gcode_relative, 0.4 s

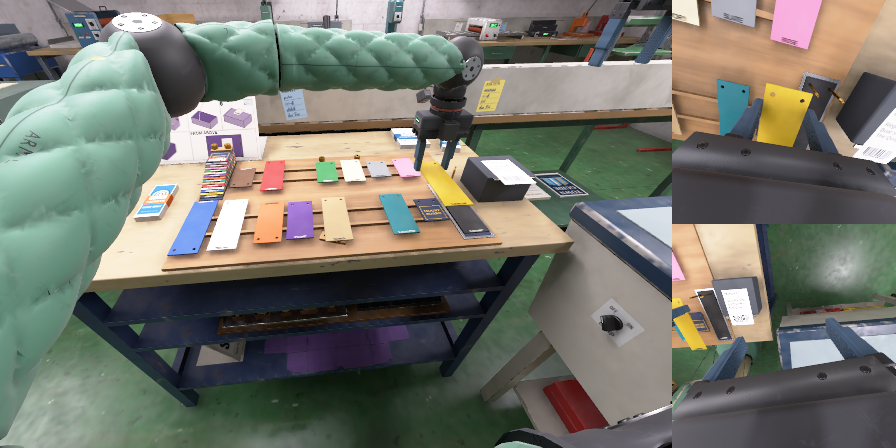R 598 -719 309, 0 0 -100, 0 -100 0, 110. L 646 -386 95, -1 1 -100, -13 -99 -1, 57. Camera 142 -28 401, 74 -18 -65, -24 -97 0

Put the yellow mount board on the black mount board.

T1 G91 G1 X-0.5 Y-0.7 Z-0.2
T2 G91 G1 X-2.1 Y-52.6 Z-4.8 A0.0 B0.0 C0.0 S53.4
